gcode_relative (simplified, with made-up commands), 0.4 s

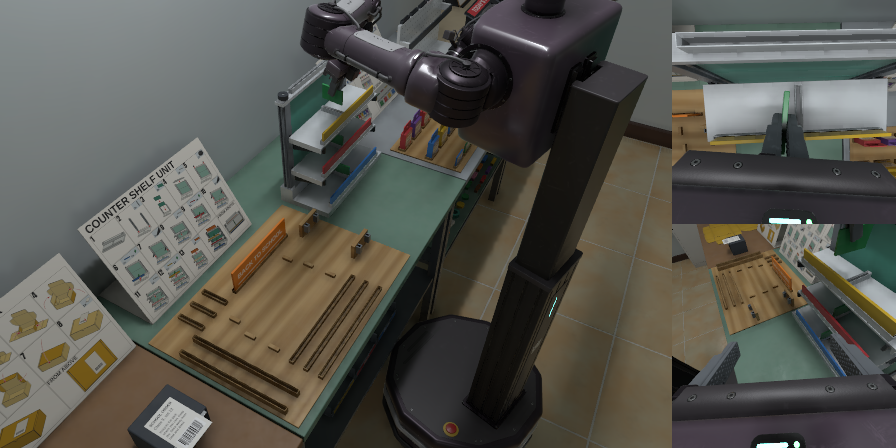R 417 -188 313, 11 84 -54, 99 -14 0, 110. L 590 15 336, 36 4 -93, 13 -99 0, 5. Base. Camera -381 1006 1137, 50 -52 -69, -72 -70 0

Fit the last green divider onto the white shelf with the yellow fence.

T1 G91 G1 X0.0 Y0.5 Z0.1
T2 G91 G1 X20.0 Y-24.1 Z-32.6 A0.0 B0.3 C6.0 S0.1
